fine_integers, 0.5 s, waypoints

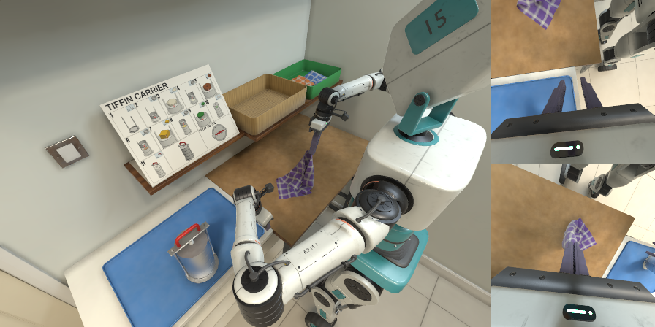R 401 -116 212, 0 18 -98, -17 97 18, 2. L 352 279 115, 0 -31 -95, -100 -1 0, 39. Base. Camera 30 641 900, 54 -49 -69, -70 -71 -5
40065,-11614,21184,-2730,31017,2792,184,35184,27899,11516,20549,-20417,3309,3872,0,0,0

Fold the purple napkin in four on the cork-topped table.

39817,-17084,15650,-2766,31281,2694,203,35172,27895,11516,20549,-20420,3300,3872,-10,0,0
